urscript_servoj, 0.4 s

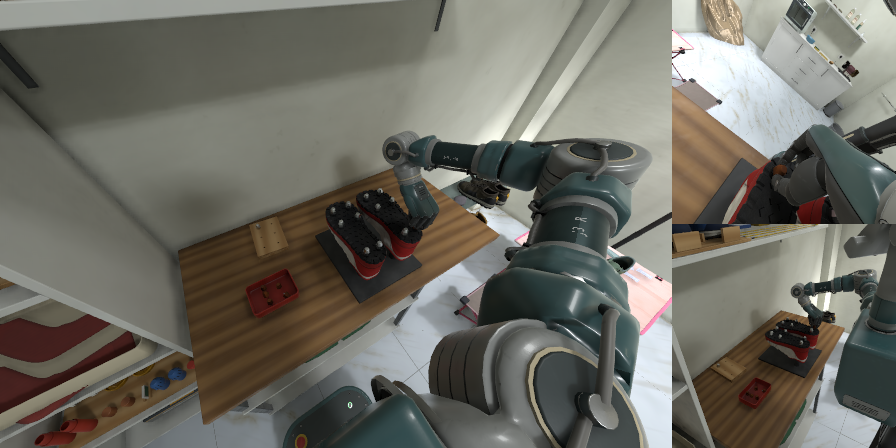R joints 101 75 -116 91 -80 111 12, 365 -451 193, 0 0 -100, -100 -6 0, 4, tips 15 33 124, 16 59 126, 7 44 67, -10 40 59, -21 40 53. Torso joints 721. Base. Head -30 49. Camera 120 -44 679, 57 -33 -76, -50 -87 0
servoj([1.7644, 1.3110, -2.0231, 1.5954, -1.3914, 1.9401, 0.2170])
rq_move(245)
set_thumb([0.015, 0.033, 0.124])
set_index([0.016, 0.059, 0.126])
set_middle([0.007, 0.044, 0.067])
set_ring([-0.010, 0.040, 0.059])
set_little([-0.021, 0.040, 0.053])
set_torso([0.721])
set_base([0.000, 0.000, 0.0000])
set_head([-0.5253, 0.8553])

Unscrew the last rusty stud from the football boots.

servoj([1.8753, 1.3743, -2.1296, 1.9159, -1.8343, 1.9222, -0.3633])
rq_move(255)
set_thumb([0.016, 0.047, 0.119])
set_index([0.019, 0.041, 0.120])
set_middle([0.007, 0.044, 0.064])
set_ring([-0.010, 0.041, 0.057])
set_little([-0.021, 0.041, 0.052])
set_torso([0.719])
